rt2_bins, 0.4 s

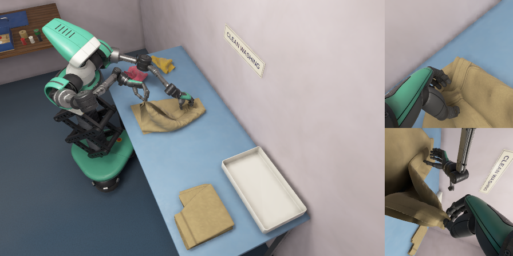R 484 -24 1056, 62 -63 -47, 71 70 0, 0, tips 18 46 121, 22 62 126, 4 59 126, -12 53 122, -27 55 110. L 681 193 848, 0 0 -100, -67 -74 -1, 57, tips 15 -11 124, 21 -83 125, 4 -83 125, -13 -83 121, -28 -85 109. Base. Camera 1150 -1123 2320, -19 60 -77, 94 33 2

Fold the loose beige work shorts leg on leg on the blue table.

0 128 128 128 128 128 128 255 128 128 128 128 128 128 128 128 128 128 128 128 128 128 128 128 125 117 128 128 128 102 128 128 128 128 128 128 128 128 128 128 128 128 128 128 128 128 128 128
